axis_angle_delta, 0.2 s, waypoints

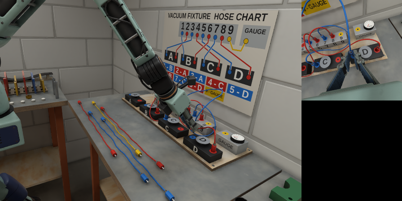R 575 -338 945, 63 -14 -76, -21 -98 0, 14. Base. Camera -4 -705 1287, 66 66 -36, 72 -69 6

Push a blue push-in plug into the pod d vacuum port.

position: 0.1 0.0 -0.3; rotation: 0.30 -0.08 0.95 0.1; gripper: 0.1
base: 0.0 0.0 0.0
